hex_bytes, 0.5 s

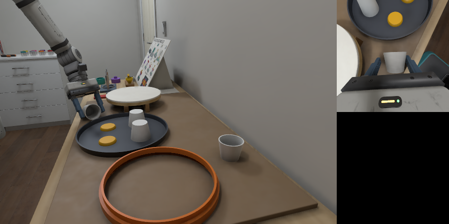R -291 283 749, 37 85 -37, -70 0 -71, 70. Camera 316, -1 36 93, 100 3 0

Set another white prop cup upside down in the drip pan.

80F7F87F8818C65807643
